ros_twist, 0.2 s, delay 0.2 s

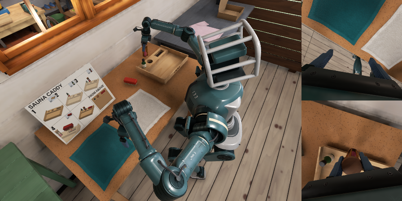R 562 -463 130, 18 2 -98, 16 -99 1, 47. L 384 302 181, 0 0 -100, 0 -100 0, 110. Base. Camera 161 598 883, 21 -58 -79, -96 -27 -5

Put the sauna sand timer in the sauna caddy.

right_twist: {linear: {x: -0.036, y: 0.032, z: -0.039}, angular: {x: 0.00, y: -0.02, z: 0.11}}
right_gripper: {position: 0.038}
left_twist: {linear: {x: 0.000, y: 0.000, z: 0.000}, angular: {x: 0.00, y: 0.00, z: 0.00}}
left_gripper: {position: 0.110}
cmd_vel: {linear: {x: 0.000, y: 0.000}, angular: {z: 0.00}}
